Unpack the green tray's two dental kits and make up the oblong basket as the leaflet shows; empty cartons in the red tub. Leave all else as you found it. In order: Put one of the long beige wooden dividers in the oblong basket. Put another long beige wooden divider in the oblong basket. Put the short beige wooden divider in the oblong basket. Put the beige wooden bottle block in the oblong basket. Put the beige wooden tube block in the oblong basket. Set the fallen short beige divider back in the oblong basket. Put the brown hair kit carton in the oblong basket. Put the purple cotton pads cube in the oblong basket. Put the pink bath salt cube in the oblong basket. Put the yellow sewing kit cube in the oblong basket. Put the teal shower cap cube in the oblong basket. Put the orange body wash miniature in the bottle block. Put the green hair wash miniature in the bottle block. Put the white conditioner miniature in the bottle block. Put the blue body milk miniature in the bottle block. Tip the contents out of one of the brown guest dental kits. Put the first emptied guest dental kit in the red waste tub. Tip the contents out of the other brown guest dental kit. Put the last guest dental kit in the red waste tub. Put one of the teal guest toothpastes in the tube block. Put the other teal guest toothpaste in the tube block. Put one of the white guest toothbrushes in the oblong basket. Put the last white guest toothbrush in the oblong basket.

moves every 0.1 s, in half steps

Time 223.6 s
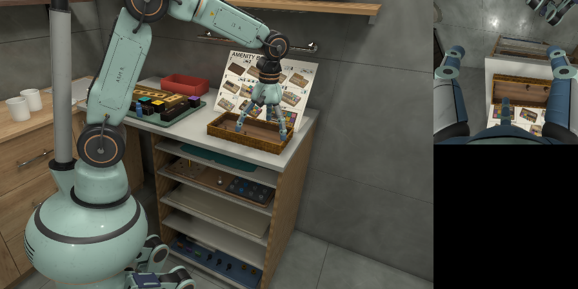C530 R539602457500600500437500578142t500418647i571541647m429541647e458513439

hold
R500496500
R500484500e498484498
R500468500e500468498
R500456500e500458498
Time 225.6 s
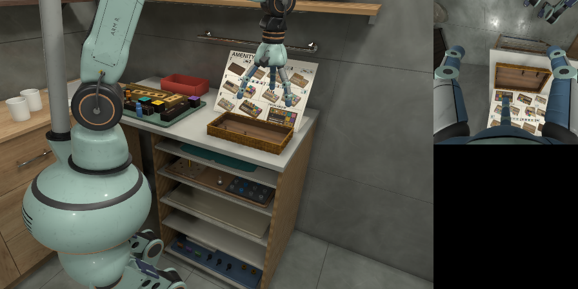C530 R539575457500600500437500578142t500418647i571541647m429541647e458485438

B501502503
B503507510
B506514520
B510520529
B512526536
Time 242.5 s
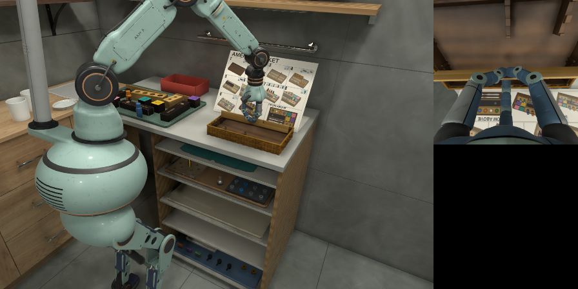C530 R539624520504600503453499588001t500495647i506504646m490507647e472509495

hold
R502502498500500498500
R503506496499500496500
R503508496
R498506502
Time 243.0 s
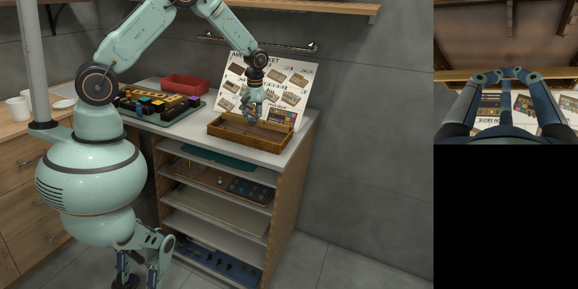C530 R540625520506600502453501588001t500495647i506504646m490507647e472509495

R495504503
R498504502
R500508500502500502500
R502510498
R502508498502500502500
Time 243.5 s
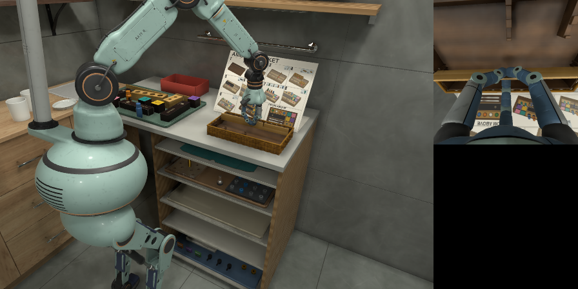C530 R539627520505600503453500588000t500495647i506504646m490507647e473510496

R502504500
R502502502
R498502498
R497504495
R500504500
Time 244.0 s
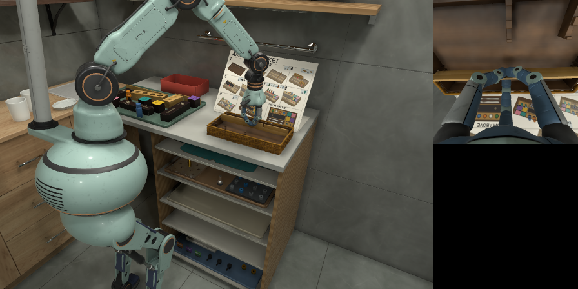C530 R539628520504600504453499588000t500495647i506504646m490507647e473510495

R503504505t500508496i491494495m510493494
R502504502
R497506495
R497506493
R500506498
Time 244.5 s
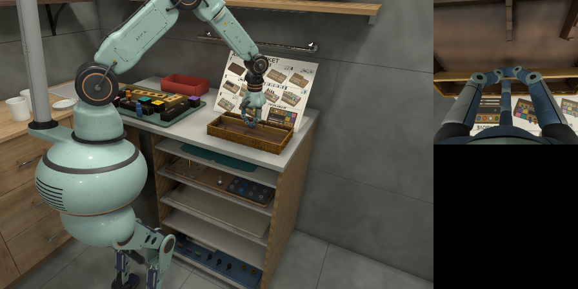C530 R539630519504600504453499588001t500495647i507504646m490507647e474511496

R502508502
R502510502
R500508502
R500506500
R500508500
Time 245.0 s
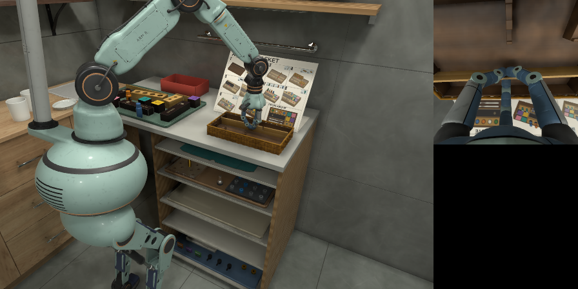C530 R539632520504600503453499588001t500495647i507504646m490507647e475512496

R500508500
R500508500
hold
Rt500509495m511493494
Rt500510494i489494493m512492493
Rt500511494i488493492m513491492
Rt500512494i487492492m514491492
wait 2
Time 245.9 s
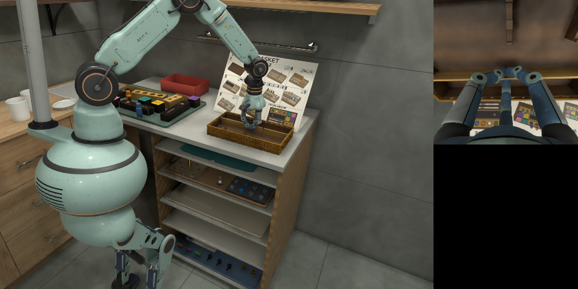C530 R539633520504600504453499588000t500495647i506504646m490507646e475513496

R500502500496500501500
R500500502491500505500
R499500504491500505500
R501502504495502503500
Rt500510494i489493493m512492493
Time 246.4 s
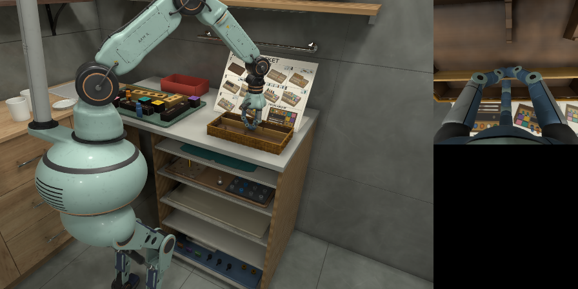C530 R539633520502600498453502588000t500495647i506504646m490507647e476515498

R500504500500500500500m513491492
R498504498500498500500t500511493i487492491m514490491
R498504498
R498504498500498500500
R500506500500500500500m514491492
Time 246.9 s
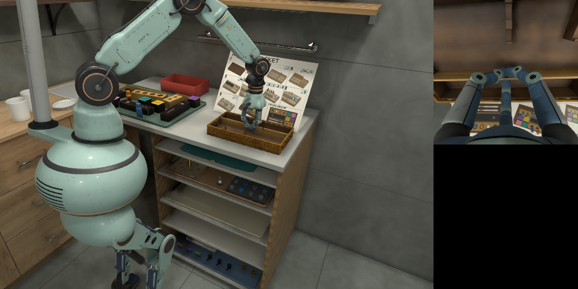C530 R539633520502600499452502588000t500495646i506504646m490507646e476514498

hold
R500506502
R500502498
hold
hold
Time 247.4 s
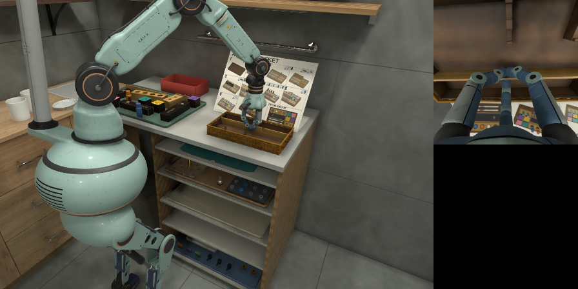C530 R539633520502600499453502588000t500495646i506504646m490507646e476515498

hold
R500502500
hold
R500500500
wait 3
Rt500507496i492495495m509494495
Rt500501499i499499499m502499499
Rt500498500i501501500m499501500
Rt500496500i503502500m497502500
Rt500493500i504503500m495503500
Rt500493500i504503500m495502500
Rm498500500
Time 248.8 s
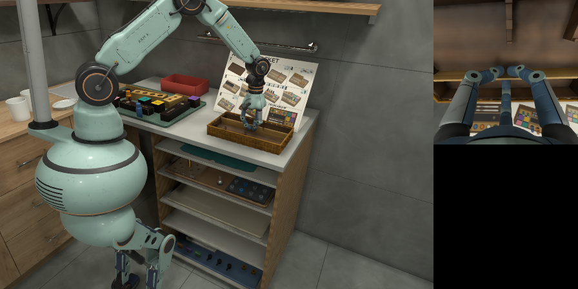C530 R539633520501600498453502588013t500487647i511506646m485510647e476515498

Ri502501501m502498500
hold
Ri501500500
hold
hold
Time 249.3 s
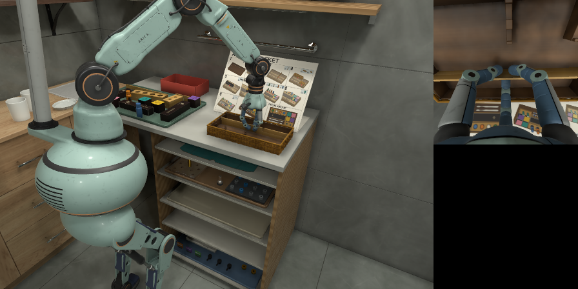C530 R539633520501600498453502588014t500485647i513507646m487508647e476515498

R491480507
R477462517
R450462537
R427474556
R413484570
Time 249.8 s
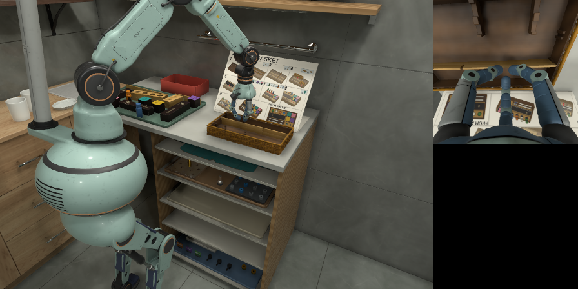C530 R527625530502600499453502588014t500485647i513507646m487508647e468508500

R406490577500498502500
R403494579
R403496579
R403496579
R404498577
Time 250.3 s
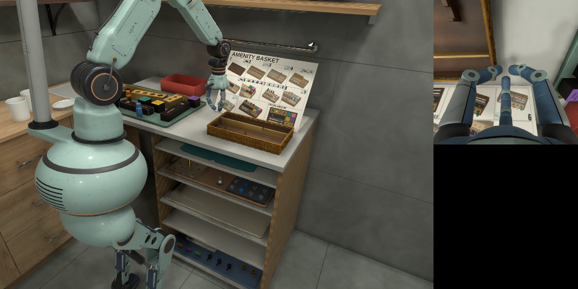C530 R500624551502600498452502588014t500485647i513507646m487508647e454502508

R403496579
R406496575502498502500
R404498577
R401498578
R406496577
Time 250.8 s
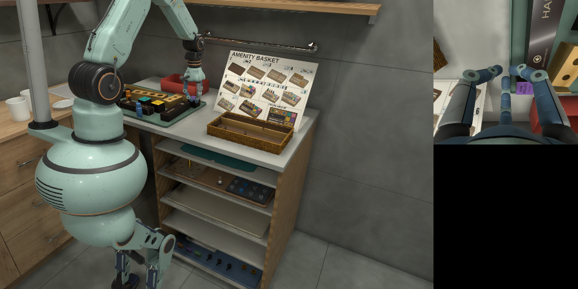C530 R474623572501600499451502587014t500485647i513507646m487508647e442502516

R406496577
R406496577
R404498577502498502500
R406498577
R406496577
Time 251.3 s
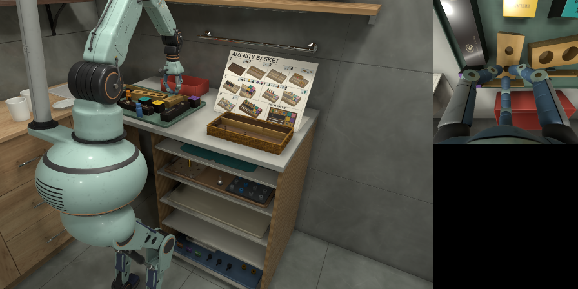C530 R447622594501600499450502587014t500485647i513507646m487508647e431506526

R404496577
R404498577
R410498574
R415498568502498502500
R422498563
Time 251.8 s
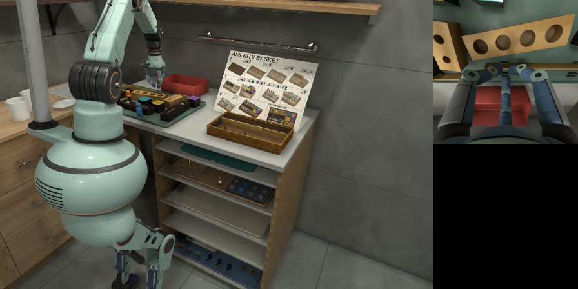C530 R422621614500600499450501587014t500485647i513507646m487508647e420515537

R431498557
R445498544
R463500531
R482500515
hold
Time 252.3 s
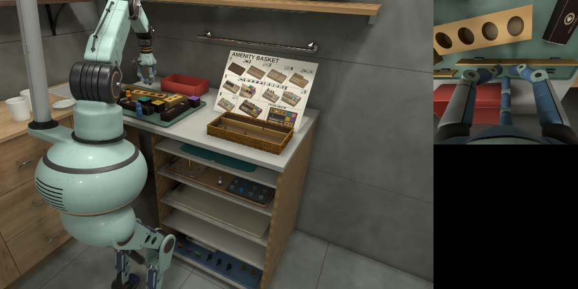C530 R411620623500600499450501586014t500485647i513507646m487508647e414524543

hold
hold
hold
R500518500t500493500i506504500m494503500
R500536500
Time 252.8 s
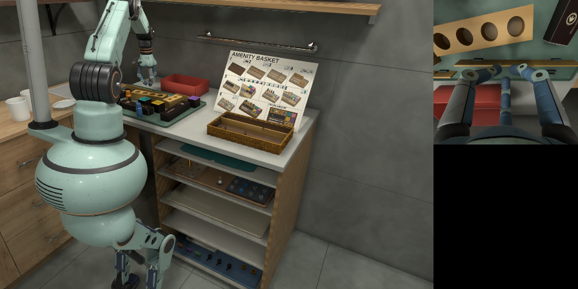C530 R411623622500600499450500586020t500481647i515509646m485509647e414524543

R500548500
R500548500
R500542500
R500530500
R500516500
